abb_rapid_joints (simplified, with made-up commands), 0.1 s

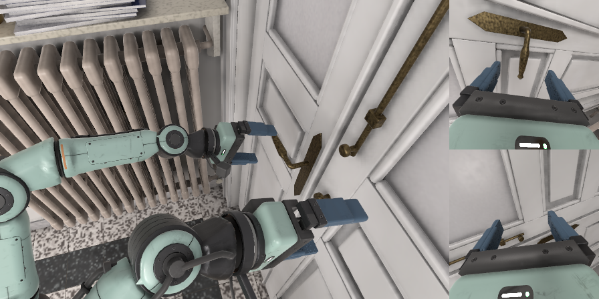R joints -129 50 -135 103 -30 47 -40, 279 -255 1269, 66 -66 -36, -25 26 -93, 94. L joints -15 17 15 92 26 11 33, 494 -72 1106, 66 -66 -36, -25 26 -93, 94. Torso joints 245. Camera 86 -203 1633, 53 30 -79, 49 -87 0
T_ROB_R: MoveAbsJ [-129.3,50.4,-135.5,102.6,-30.2,47.5,-39.7], v10, fine, tool0;
T_ROB_R: g_MoveTo 94.0;
T_ROB_L: MoveAbsJ [-15.4,17.0,14.9,91.5,26.3,10.7,33.0], v10, fine, tool0;
T_ROB_L: g_MoveTo 94.0;
Set_torso [244.5];

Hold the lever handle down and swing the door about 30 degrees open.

T_ROB_R: MoveAbsJ [-129.1,51.1,-136.0,103.4,-30.0,45.8,-40.5], v40, fine, tool0;
T_ROB_L: MoveAbsJ [-14.7,17.9,16.2,91.2,27.3,9.2,32.1], v60, fine, tool0;
